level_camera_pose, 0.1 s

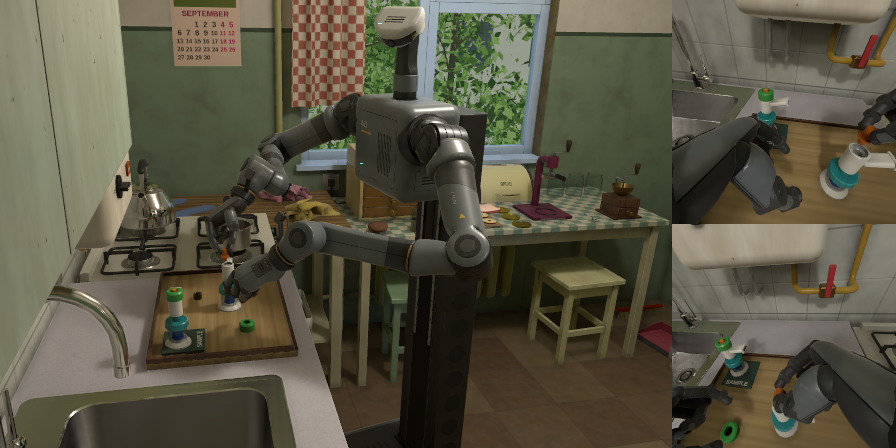R -266 552 1381, 20 78 -59, -98 20 -5, 0, tips 17 36 123, 24 58 124, 6 45 63, -14 42 56. L -206 614 1276, -27 79 55, 81 -12 57, 31, tips 16 -14 123, 26 -79 125, 6 -44 75, -13 -40 66. Camera 726, 1 33 94, 100 -2 0
R433638595520578441402520495000t500500500i500500500m500500500r500500500 L448653569473579555581488557031t500500500i500500500m500500500r500500500

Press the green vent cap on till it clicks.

R434639595520578441402521495000t503513496i499488494 L453658564465580549571489569031m500500499r500500499
